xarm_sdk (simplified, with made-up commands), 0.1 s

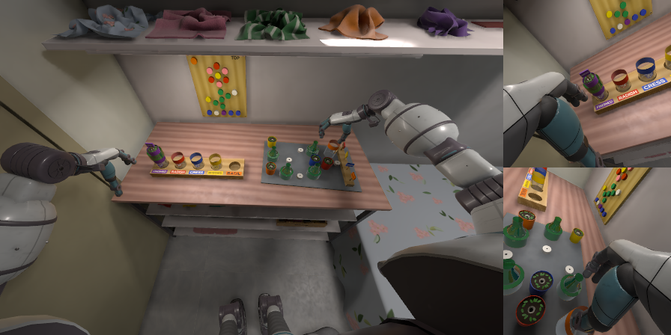R 703 -514 150, 0 1 -100, 65 76 1, 70, tips 21 13 154, 34 102 155, 9 103 155. L 551 414 220, 0 0 -100, -100 0 0, 119, tips 21 14 152, 34 -130 154, 9 -130 154. Base. Head -8 53. Camera 122 -12 746, 60 -9 -80, -15 -99 0
right.set_servo_cartesian([703.3, -514.4, 149.9, 179.6, -0.2, 139.5])
right.set_gripper_position(499)
right.move_thumb(21.5, 12.5, 153.6)
right.move_index(33.9, 102.2, 154.6)
right.move_middle(8.8, 103.2, 155.0)
left.set_servo_cartesian([550.6, 413.9, 220.1, -180.0, 0.0, -90.0])
left.set_gripper_position(850)
left.move_thumb(21.3, 13.7, 151.9)
left.move_index(33.7, -129.6, 153.7)
left.move_middle(8.7, -130.1, 154.5)
base.move(0.0, 0.0, 0.0)
head.move(-8.5, 52.8)

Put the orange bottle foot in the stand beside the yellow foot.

right.set_servo_cartesian([703.7, -548.0, 146.5, 180.2, 0.2, 143.6])
right.move_thumb(21.4, 12.8, 153.5)
right.move_index(33.9, 102.4, 154.6)
right.move_middle(8.8, 103.4, 155.0)
left.set_servo_cartesian([550.7, 414.4, 219.8, -180.0, 0.0, -90.0])
left.move_thumb(21.3, 13.5, 151.9)
left.move_index(33.0, -129.5, 153.6)
base.move(0.1, 0.0, 0.0)
